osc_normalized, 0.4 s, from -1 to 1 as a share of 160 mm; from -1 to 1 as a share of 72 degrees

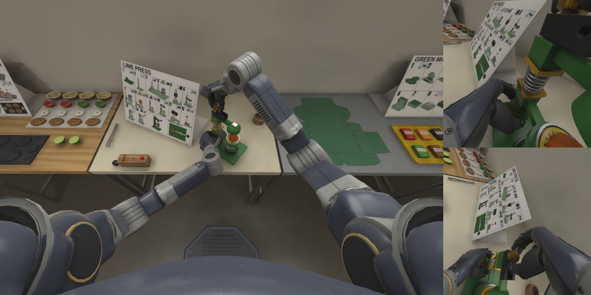R 570 18 244, 0 0 -100, 83 56 0, 23, tips 15 25 125, 24 64 126, 6 63 126, -10 40 66, -21 39 59. L 566 23 49, 62 -46 -64, -59 -81 1, 34, tips 12 -22 124, 24 -71 126, 7 -72 126, -10 -43 56, -22 -42 51. Base. Head 0 58. Camera 104 -1 698, 53 0 -85, 0 -100 0

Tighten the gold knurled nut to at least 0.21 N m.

[0.000, 0.000, 0.000, 0.000, 0.000, 0.000, 0.90, 0.018, 0.174, -0.052, -0.012, -0.084, -0.031, -0.006, -0.041, -0.034, 0.000, 0.000, -0.014, 0.004, 0.000, -0.022, 0.000, 0.000, 0.000, 0.000, 0.000, 0.000, 0.61, 0.000, 0.000, 0.000, 0.000, 0.000, 0.000, 0.000, 0.000, 0.000, 0.000, 0.000, 0.000, 0.000, 0.000, 0.000, 0.000, 0.000, 0.000, 0.000, 0.000]
